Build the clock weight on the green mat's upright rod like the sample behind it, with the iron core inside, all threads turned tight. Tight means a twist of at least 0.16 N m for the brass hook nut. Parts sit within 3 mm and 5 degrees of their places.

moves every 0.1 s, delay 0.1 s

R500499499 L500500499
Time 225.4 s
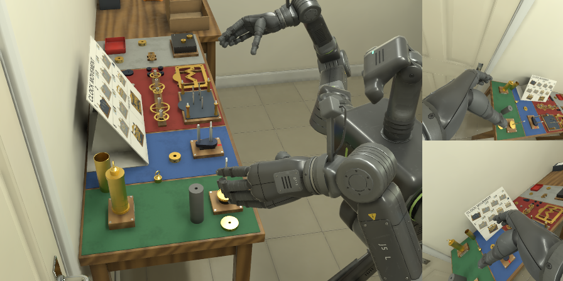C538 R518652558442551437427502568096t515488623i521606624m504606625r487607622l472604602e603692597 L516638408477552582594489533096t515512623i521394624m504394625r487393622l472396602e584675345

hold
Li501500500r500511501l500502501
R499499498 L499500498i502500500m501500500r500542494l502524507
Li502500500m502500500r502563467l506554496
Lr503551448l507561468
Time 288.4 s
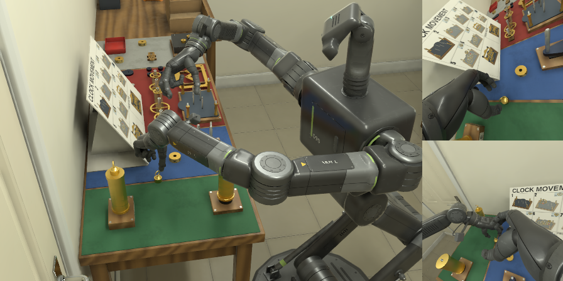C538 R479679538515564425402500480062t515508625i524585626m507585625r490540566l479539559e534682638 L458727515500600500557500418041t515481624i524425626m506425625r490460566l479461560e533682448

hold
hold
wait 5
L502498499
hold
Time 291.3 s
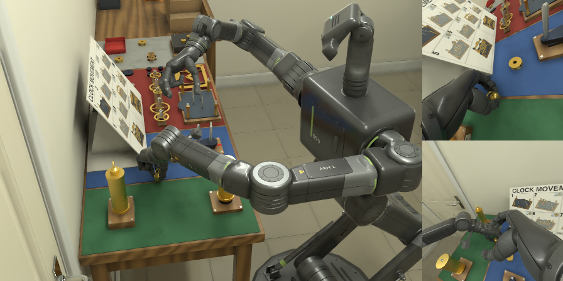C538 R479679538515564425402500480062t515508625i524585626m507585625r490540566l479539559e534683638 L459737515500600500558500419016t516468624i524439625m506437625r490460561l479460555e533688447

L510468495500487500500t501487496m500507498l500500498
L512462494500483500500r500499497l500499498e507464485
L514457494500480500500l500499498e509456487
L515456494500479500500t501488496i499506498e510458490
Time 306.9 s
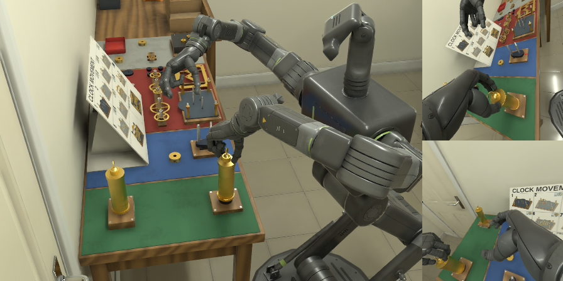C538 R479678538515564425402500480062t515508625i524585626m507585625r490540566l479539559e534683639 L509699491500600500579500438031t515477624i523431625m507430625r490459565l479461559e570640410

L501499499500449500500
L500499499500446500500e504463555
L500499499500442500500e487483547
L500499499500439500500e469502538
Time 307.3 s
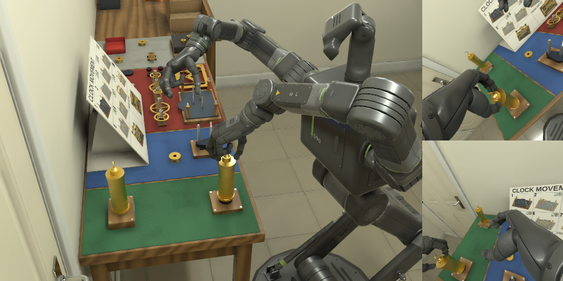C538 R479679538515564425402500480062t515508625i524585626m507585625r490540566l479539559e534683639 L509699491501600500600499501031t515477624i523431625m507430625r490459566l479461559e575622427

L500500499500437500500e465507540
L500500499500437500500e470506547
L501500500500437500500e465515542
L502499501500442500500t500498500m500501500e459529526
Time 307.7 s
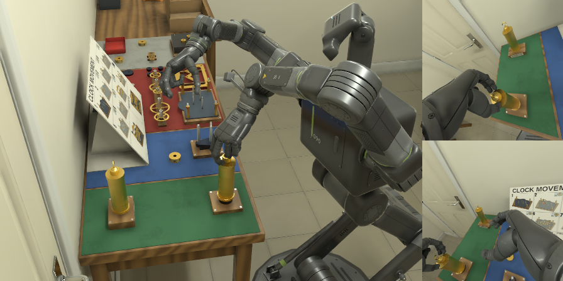C538 R479679538515564425402500480062t515508625i524585626m507585625r490540566l479539559e534683638 L509699491500600500568500574031t515477624i523431625m507430625r490459566l479461559e565622443

L502500500500452499500t500492499i500503500m499504499r500500499l500500499e458537512
L501501499500466499500t500496500i500504500m500505500r500500501l500500501e468533504
L501500499501480499500t500496500i500504500m500505500e480523501
Lt500500501i500504500m500504500l500500501
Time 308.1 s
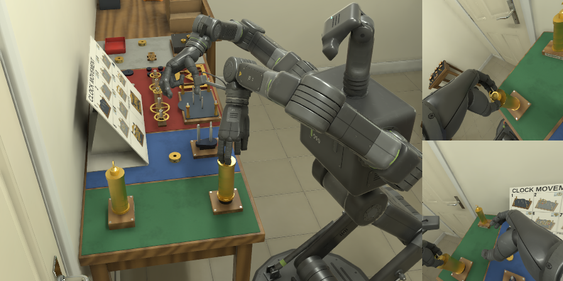C538 R479678538515564425402500480062t515508625i524585626m507585625r490540566l479539559e534683638 L509699491500600500515500599023t515472624i523434625m506434625r490460566l479461560e552633449

L502500499500498499500t500497500i500501500m500501500
L502499499500505500500t501487496i499505498m500505497r500500498l501500498e496506496
L501500499500517500500t502479493i499509497m499509496r500500497l501500497e498506488
L500499499501533500500e508496481
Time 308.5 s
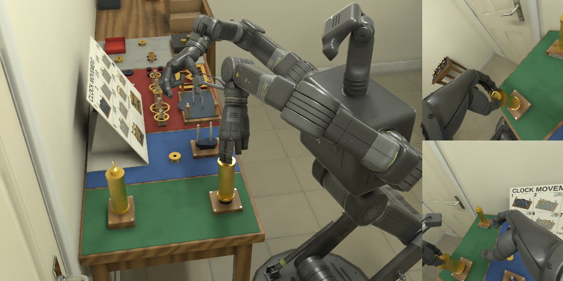C538 R479678538515564425402500480062t515508625i524585626m507585625r490540566l479539559e534683638 L509699491500600500516500599017t516469624i523436625m506438624r490459565l479461559e549636449

L500499498500548500500t501480493i499511497m500509497r500500497l501500497e517489473
L501499498500558500500r500500497
L501499499500563500500t501482494i499508498m500507498l500500498e517507449
L500499499501563500500i498509497r500500497l500500498
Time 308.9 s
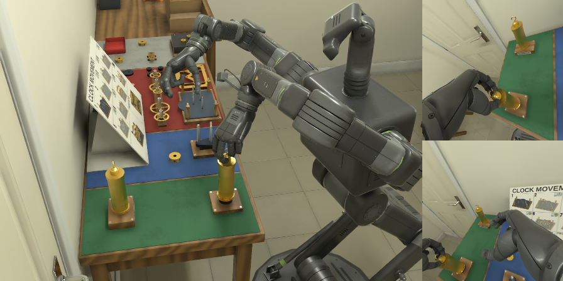C538 R479678538515564425402500480062t515508625i524585626m507585625r490540566l479539559e534683638 L509699491501600500572500570015t516468624i524437625m506439624r490460562l479461556e554635438

L500499500501563500500t501484495i498508498l500500498e517525443
L501499500501562500500t500487496i499507498m500505498r500500497l500499498
L501499500501560501500r500499497l500499498
L501499500501557501500t500491497i499505498m500504498l500499498e510539461
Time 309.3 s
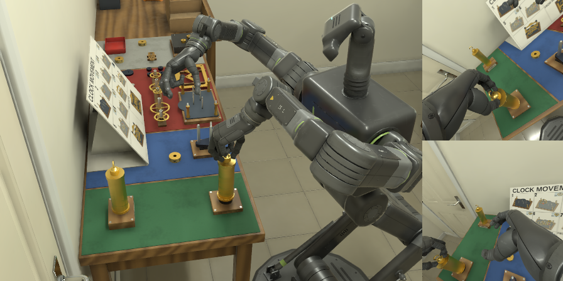C538 R479679537515564425402500480062t515508625i524585626m507585625r490540566l479539559e534683638 L509699491501600500600499495016t516468624i524437625m506438625r491460559l479460553e560644417

L501499500500555501500t500493498i499504499m500503499
L501499500500553500500t500492498r499499499l500499499
L502499500500554500500t501491498m500504499
L502499500500554500500r499499499l500499499
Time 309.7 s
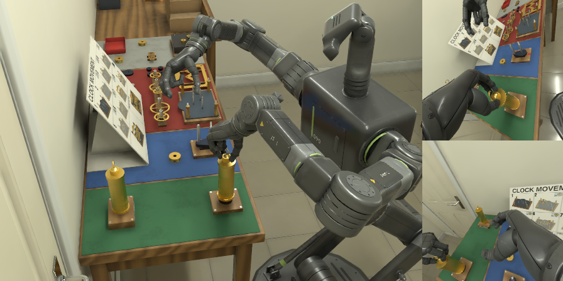C538 R479679538515564425402500480062t515508625i524585626m507585625r490540566l479539559e534683639 L509699491501600500571499430017t515469624i523437625m506438625r490459557l478459551e562658404

L502499500500557501500r500498499
L502499500500561500500t501490497i499505498
L502499500501562500500t501488496
L502499500501563500500t501487496i499507498m500506498
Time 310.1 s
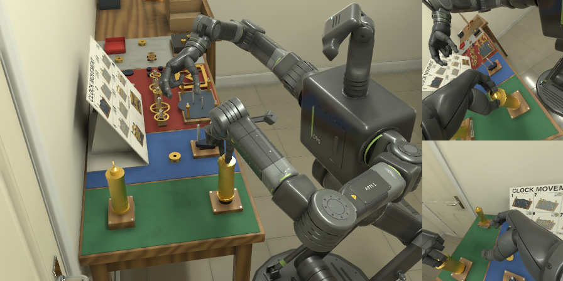C538 R479679538515564425402500480062t515508625i524585626m507585625r490540566l479539559e534683639 L509699491500600500504500400016t515469624i523437625m506439625r490457556l478458551e554673407

L503499499500564501500t501486496e467507546
L503499500499564501500t501485496e471491549
L503499500499558500500e480474545
L502499499499548500500t501486496e487469538
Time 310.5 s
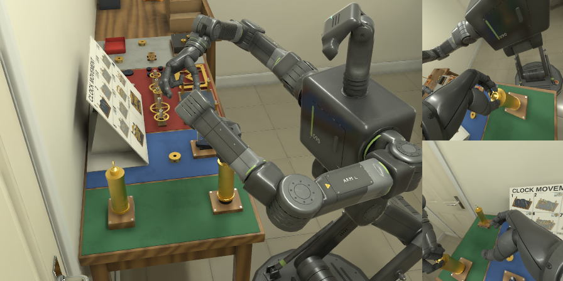C538 R479679538515564425402500480062t515508625i524585626m507585625r490540566l479539559e534683639 L509699491500600501429501430016t515470624i523438625m506440625r490457556l478458551e542677423

L502498499499533500500i500505499m500504499
L502499499499517501500t500487497m500503499e496489515
Lt500488497i499504499
Lt500489497m500502499
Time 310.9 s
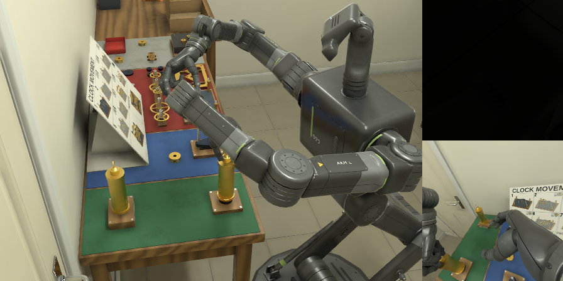C538 R479679538515564425402500480062t515508625i524585626m507585625r490540566l479539559e534683638 L509699491501600501408501462016t515470624i524438625m506440625r490457556l478458551e538669434

Lt500491498i499503499
Lt500494498i500502499m500501499
L502499499499498500500t500498500i500501500m500501500
L502500499499495500500t500501500i500499500m500499500
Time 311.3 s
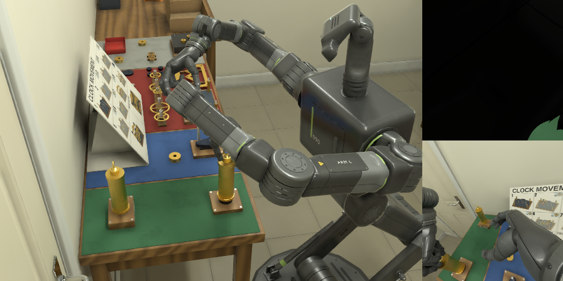C538 R479679538515564425402500480062t515508625i524585626m507585625r490540566l479539559e534683638 L509699491500600501408500461017t515471624i524438625m506439625r490457556l478458551e538668434

L502500498500485500500t500501500
L502500498500473500500t500501500i500498500m500498500e510498478
L502499498500457500500t500502500i500497500m500497500
L502498499500446500500t500505500i500494500m500493500r500501501l500501501e526492457
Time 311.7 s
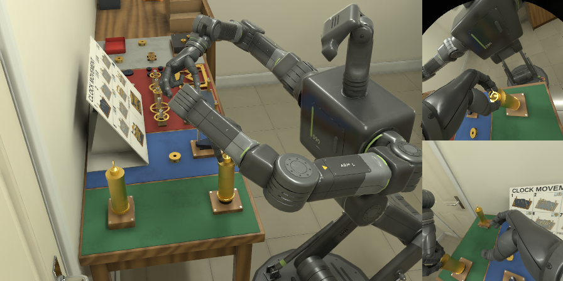C538 R479679538515564425402500480062t515508625i524585626m507585625r490540566l479539559e534683638 L509700491500600500420500440021t515473625i524436625m506437625r490457556l478458551e540668429

L501499499500440501500r500501502
L501498499500439501500t500502499r500502506l500501504e535485458
L501499500501438500500r500501504l501501504e539477464
L501498500501438500500t500499500r500501506l501501506
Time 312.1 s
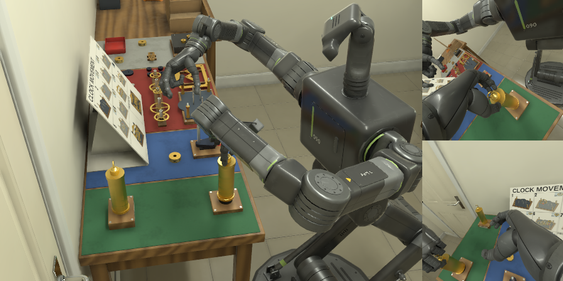C538 R479679537515564425402500480062t515508625i524585626m507585625r490540566l479539559e534683638 L509700491500600499485499401031t515477624i523431625m506431625r490459560l478460553e551665413

L501499500501441501500m501499500r500501505
L502498500500446501500l500501504e534451498
L502499500500449501500l500500502
L502498500500450500500r500500501l500500501
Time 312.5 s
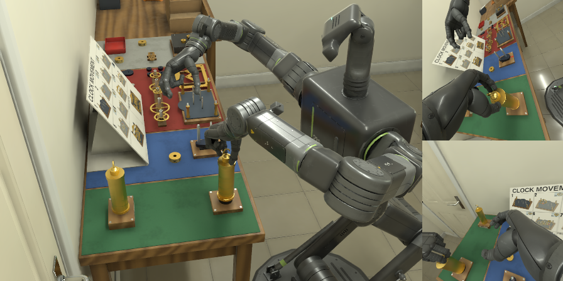C538 R479678538515564425402500480062t515508625i524585626m507585625r490540566l479539559e534683638 L509700491500600499557499418031t515476625i523431625m507430625r490460565l478461559e565651406

L501499500501450500500e522442537
L501499500501449500500
L501499499500449500500
L501499499500446500500e502466556
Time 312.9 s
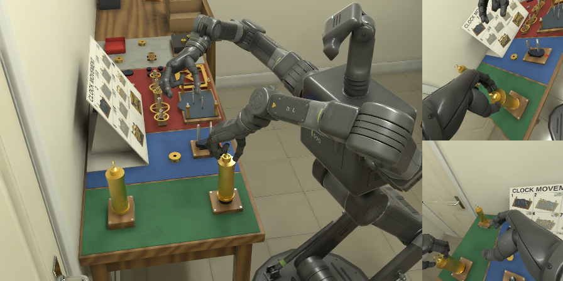C538 R479678538515564425402500480062t515508625i524585626m507585625r490540566l479539559e534683639 L509700491501600500595499470031t515476625i523431625m507430625r490460566l478461559e574629418

L500499499500442500500e486485547
L500499499500439500500e468504538
L500499500500437500500e464509539
L500500499500437500500
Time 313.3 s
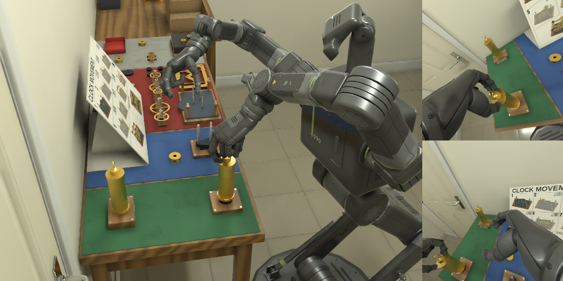C538 R479678538515564425402500480062t515508625i524585626m507585625r490540566l479539559e534683638 L509699491500600500590500544031t515476625i523431625m507430625r490460566l478461559e571621436

L501500500500438500500t500498500m500501500e466516540
L501499501500445500500t500497500e461528523
L501500500500456499500t501492498i500503499m500503499r500500499l501500499e460536508
L501500498500471499500t500497500i500502500m500503500r500500501l501500500e471529502
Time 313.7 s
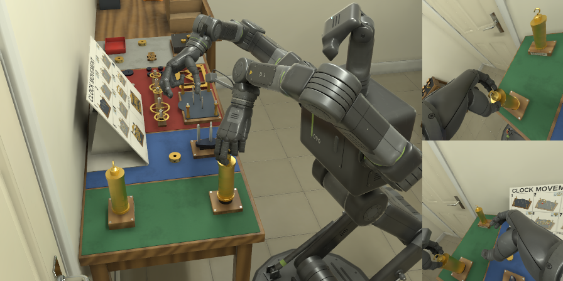C538 R479678538515564425402500480062t515508625i524585626m507585625r490540566l479539559e534683638 L509699491499600500534501594028t515474624i523431625m507431625r490460566l478461559e558627449

L501501498501484499500t500496500i500503500m500504500
Lt500503501i500502501m500504501r500500501l500500501e492510500
Lt500502500i500504500m500504500
L501500500500509500500i500504500m500503500e496507493
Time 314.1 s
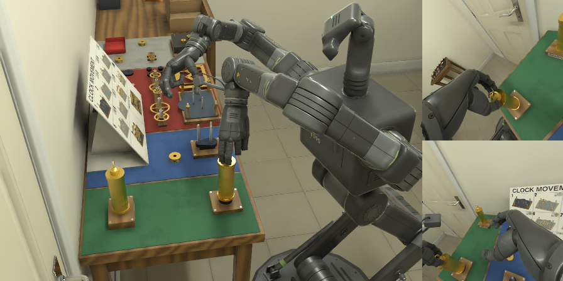C538 R479679538515564425402500480062t515508625i524585626m507585625r490540566l479539559e534682638 L509699491500600500515500599023t515472625i523434625m507435625r490460566l479461560e551634449

L501499499500522500500t500491498i500503499m499503499r500500499l500500499
L501499499500538500500t501480495i499506498m499507497r500500497l500500497e509497476
L501499499500551500500t502475491i498510496m499510495
L501499499500560500500t502478492m500508496r500500497l501500497
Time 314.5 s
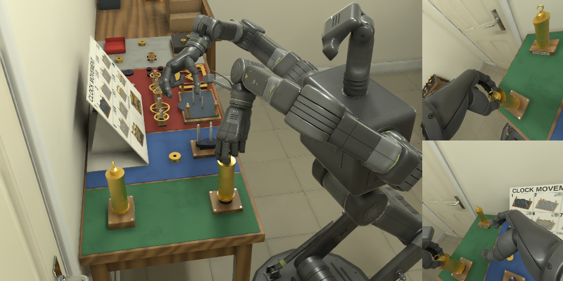C538 R479679538515564425402500480062t515508625i524585626m507585625r490540566l479539559e534683638 L509700491500600500546500589016t515469624i523437625m506439624r490460565l479461558e551636444

L501499499501563500500t502480493m500508497r500500497l501499498
L500499499501562500500i499511497r500500497l501499498
L500499499501562500500t501482494r500500497l500500498
L500499500500561501500t501483494i499510497r500500497l500500498
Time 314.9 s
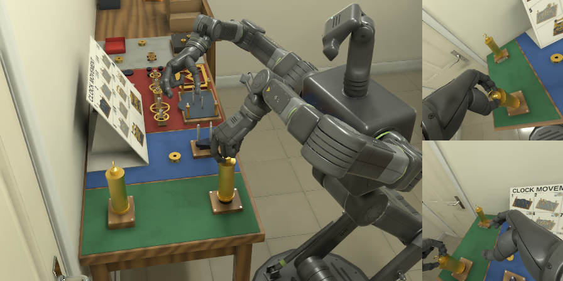C538 R479678537515564425402500480062t515508625i524585626m507585625r490540566l479539559e534683638 L509700491501600500596499527016t515468624i523436625m506438625r490460561l479460555e556640424

L501499500500559501500t501484495i499509497m500507497l500500498e513537458
L501499500500557500500t501485495r500499497l500499498
L501499500501556500500t501486496i499508498l500499498
L501498500501555500500t501487496i499507498m500506498
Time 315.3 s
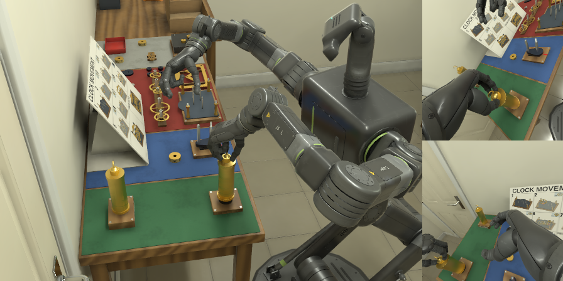C538 R479679538515564425402500480062t515508625i524585626m507585625r490540566l479539559e534683639 L509700491501600499588499452016t515468624i524437625m505438625r491459558l479459552e561654407

L502498500501556501500r499499499l500499499
L502499500500557501500
L502499500500559501500t501487496r499499499
L502499500500561500500t501488497i498506499m501505498r500498499
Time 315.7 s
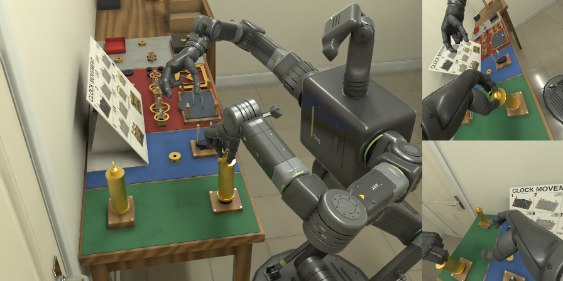C538 R479679538515564425402500480062t515508625i524585626m507585625r490540566l479539559e534683639 L509700491500600500532500405016t515469624i524437625m505438625r490458557l478458551e557670404

L502499500500562500500
L503498500500563500500i499506498
L503499500500564500500t501488497i499505498m500504498e469495548
L503499500499563500500t501489497m500503498e477474548
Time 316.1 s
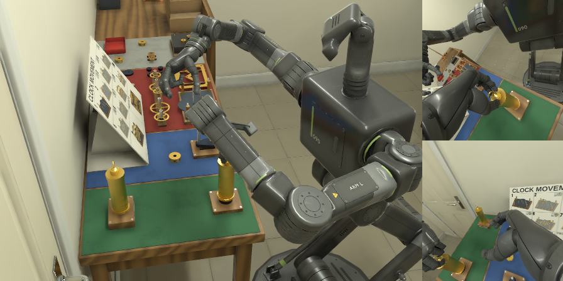C538 R479679538515564425402500480062t515508625i524585626m507585625r490540566l479539559e534683639 L509700491500600501454501411017t515470624i524437625m506438625r490457556l478458551e545679417

L503498499499554501500t501490497i499503499e485466541
L503498499499541501500t501489497m500503499e491472532
L503499499499523500500t500488497i500504499
L502499499499510500500t500486496i500505499m500504499
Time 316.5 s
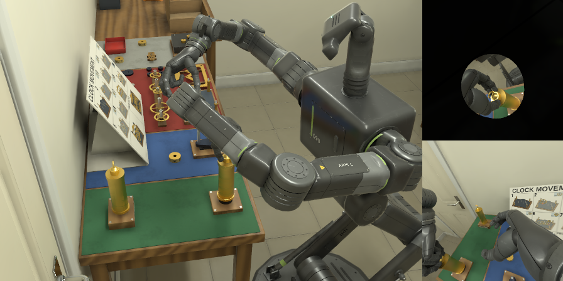C538 R479679538515564425402500480062t515508625i524585626m507585625r490540566l479539559e534683639 L509700491500600502409501458017t516470624i523437625m506439624r490457556l478458551e539670432

Le499494505
Lt499486496i499504499
Lt499487496m500503499
Lt499488497i499503499
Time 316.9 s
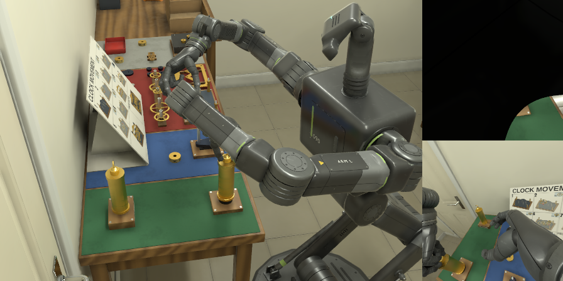C538 R479678538515564425402500480062t515508625i524585626m507585625r490540566l479539559e534682638 L509699491501600502408501462017t516470624i523438625m506439625r490457556l478458551e538668434

L502499499498499501500t499494498i500502499m500501499
L503499499498497501500t501500500i501500500m500501500
L503499499498490501500t500501500i500499500m500499500
L502499498499479500500t500501500i500498500m500498500
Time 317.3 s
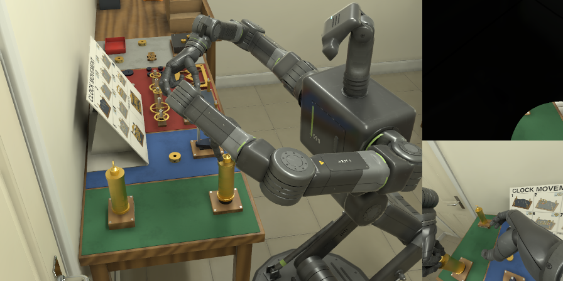C538 R479679538515564425402500480062t515508625i524585626m507585625r490540566l479539559e534683639 L509700491500600501409501460019t516472625i524437625m506438625r490457556l478458551e538668434

L501500498499464500500t500501500i500497500m500497500
L501500498500450500500t500501500i500497500m500497500e522497459
L502499498500441500500t500504499i500496500m500494500r500502504l500502502
L502498498500438500500i500496501r500501503l501503503e537484453
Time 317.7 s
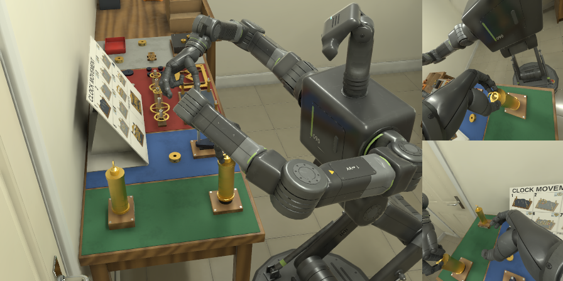C538 R479679538515564425402500480062t515508625i524585626m507585625r490540566l479539559e534683638 L509700491500600500440500420024t516473625i524434625m506435625r490457556l478458551e543668424

L502498499500438500500t499502500m500496501r500502507l501502505
L501499500500437501500r500500504e542467469
L501500500500440501500r500500504l500500503
L501499500500444501500r500500502e537451494
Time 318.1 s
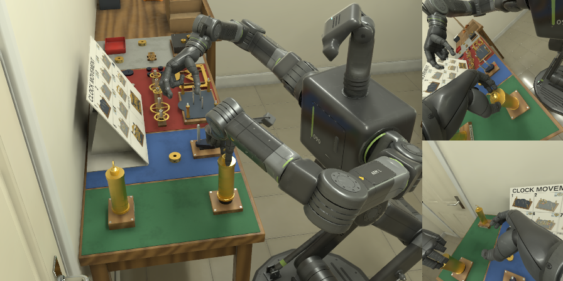C538 R479679538515564425402500480062t515508625i524585626m507585625r490540566l479539559e534683639 L509700491501600499517499401031t515476624i524430626m506430625r490459562l479461556e557660408

L501499500500449501500r500500502l500500502
L501499499500451500500
L502499499501451500500r500501501l500500502e526441533
L502498499501450500500r500501501
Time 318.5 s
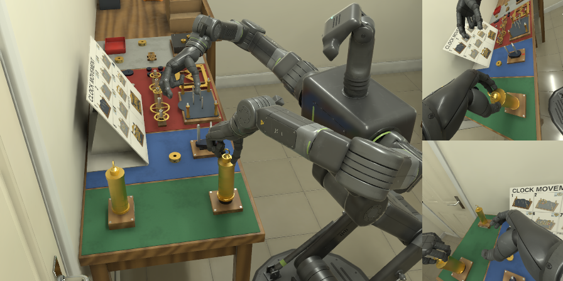C538 R479679538515564425402500480062t515508625i524585626m507585625r490540566l479539559e534683639 L509700491501600500575499434031t515476625i524430626m506430626r490459565l478461558e569641409

L501498500500449501500r500501501
L500499500500447500500e507460556
L500500499500444500500e490481547
L500500499500440500500e472500536
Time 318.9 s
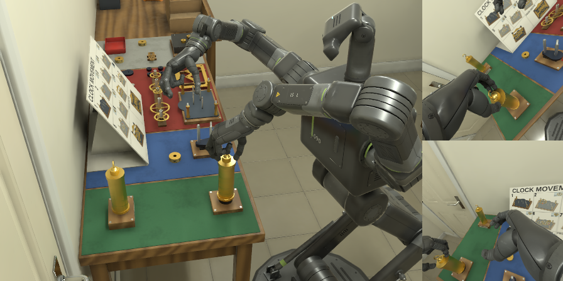C538 R479678538515564425402500480062t515508625i524585626m507585625r490540566l479539559e534683639 L509700491500600500600500495031t515476625i524430626m506430626r490460566l478461559e576621427

L500499499500438500500e462511534
L500499499500436500500e464510542
L501499500500437500500e468511544
L501499501500438500500t500498500i500502500m500502500e463522534
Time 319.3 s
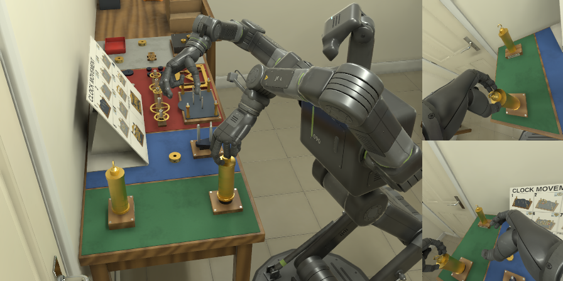C538 R479679538515564425402500480062t515508625i524585626m507585625r490540566l479539559e534683638 L509700491500600500572500569031t515476625i524430626m506430626r490460566l478461559e566622441

L502500500500447499500t500495499i500504499m500503499e460533517
L501501499501459499500t500497500m500503500e464535506
L501501498501475499500t500495500i500506500m500505500e476526501
L501500499500488499500i500504500e486517499
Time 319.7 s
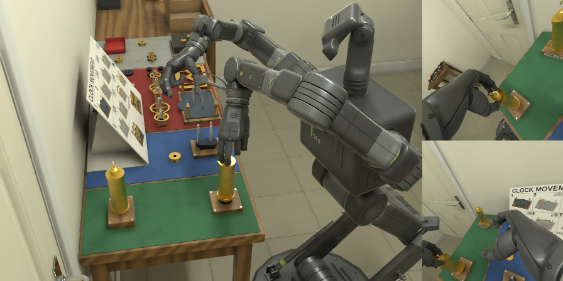C538 R479678538515564425402500480062t515508625i524585626m507585625r490540566l479539559e534683638 L509699491499600500516500599024t515473624i524434625m506433625r490460566l478461559e553632450

L502499499500496499500t500499500i500499500m500501500
L502499500500501500500t501491497i499502498m500503498r500500499l501500499
L501499499500512500500t501484495i499506498m500506497r500500497l501500497e499504492
L501500499500524500500t501486496m500505498
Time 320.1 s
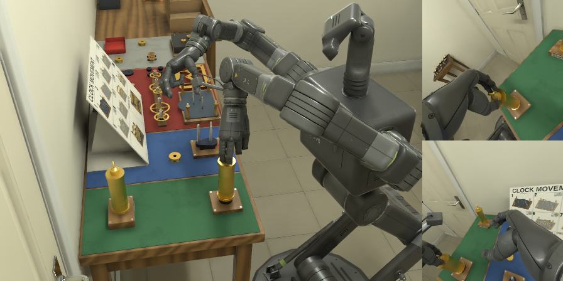C538 R479679538515564425402500480062t515508625i524585626m507585625r490540566l479539559e534683638 L509700491500600500511500599018t515469624i524436625m506437624r490460565l479461559e549636449

L501499498501539500500t501485495i499508498m500506498r500500497l501500497e509497476
L501499498501550500500t501485495r500500497l501499498
L501499498500557500500t501484495l501499498e516500459
L500499499500558500500t501483494i499508497m499506497r500500497l500500498e512514451
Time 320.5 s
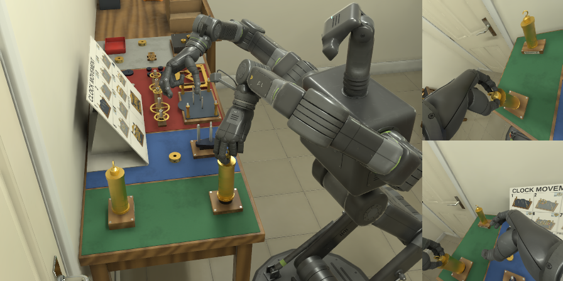C538 R479678538515564425402500480062t515508625i524585626m507585625r490540566l479539559e534683638 L509700491500600500560500580016t516468624i524437625m506438624r490460561l479460555e552636441

L500499499501558500500t501481493i498509497m499507497l500500498
L500499499501557500500t501480493i498511497m500508497r500499497l500500498
L501499499501558501500m500508497l500499498
L501499500501558501500t500481493e515534455
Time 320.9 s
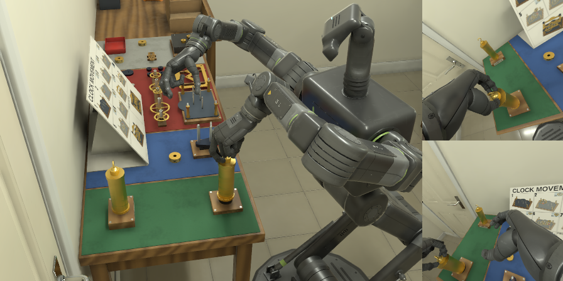C538 R479678538515564425402500480062t515508625i524585626m507585625r490540566l479539559e534683638 L509700491501600500599499516015t516468624i523437625m506438624r491459558l479460553e557643421

L501499500501556500500t500482494i499510497r499499499
L501499500500555500500t500484495i499509498m500507498r499499499l500499499
L501499500500555500500t501485495
L501499500500555501500t501486496i499507498m500506498r500499499e489548491
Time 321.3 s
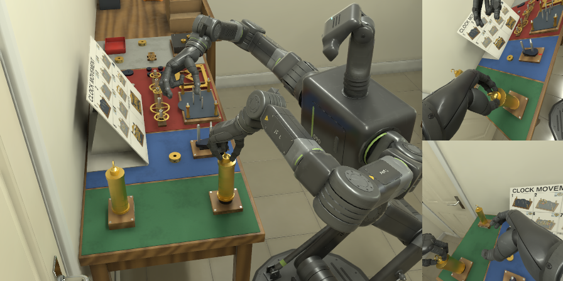C538 R479679537515564425402500480062t515508625i524585626m507585625r490540566l479539559e534683638 L509700491501600500584499445015t515468624i524437625m506438625r490458557l478459551e561657406

L501499500501556501500t501487496i499506498m500505498
L502499500501557500500t501489497i499505498m500504498r500499499
L502499500500558500500t501489497
L502499500500558501500t501490497
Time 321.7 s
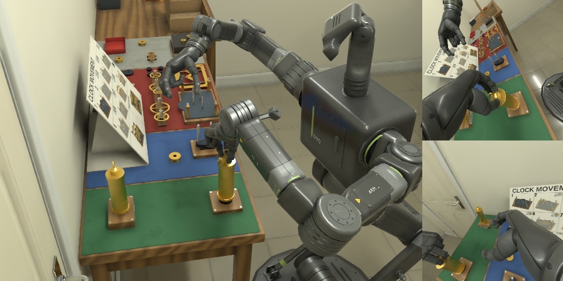C538 R479679538515564425402500480062t515508625i524585626m507585625r490540566l479539559e534683639 L509700491501600500525500403016t515469624i524438625m506438625r490457556l478459551e555673405

L502499500500558501500t501489497e470510535
L502499500500558500500t500488497e471500540
L503499500499558500500t500487496e474487543
L503499500499558501500e479477543
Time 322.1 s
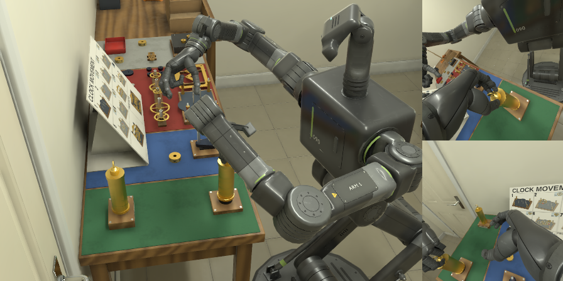C538 R479679538515564425402500480062t515508625i524585626m507585625r490540566l479539559e534683639 L509700491500600501452501412016t515469624i524438625m506438624r490457556l478458551e545679417

L503499500499551501500e485471539
L503499500499540500500e491472532
L503498499499525500500
Lt501485496
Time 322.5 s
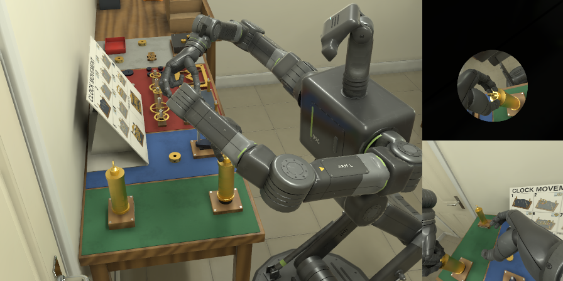C538 R479679538515564425402500480062t515508625i524585626m507585625r490540566l479539559e534683638 L509700491501600501410501456016t515470624i524438625m506439624r490457556l478458551e539670431

Li499505498
hold
Lt500486496
Lt500491497i499503499m500502499
L502499499498498501500t500498500i500501500m500501500
L502499499498492501500t500501500i500499500m500499500e503494496
